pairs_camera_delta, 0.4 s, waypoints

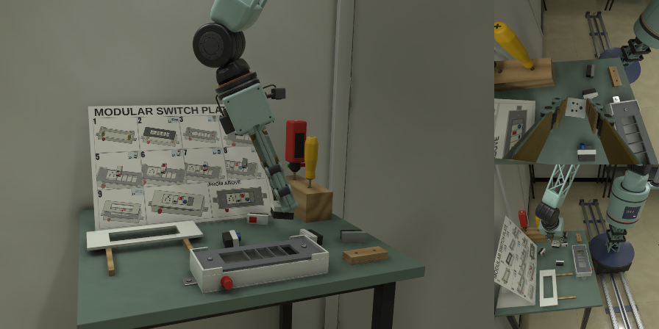R 78 65 945, 39 90 20, 8 18 -98, 49. Camera 344, 1 -98 -20

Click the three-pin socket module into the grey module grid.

position x=-13 y=-3 z=-32 rotation rx=-6.8 ry=+23.9 rz=+9.3 grip=-10
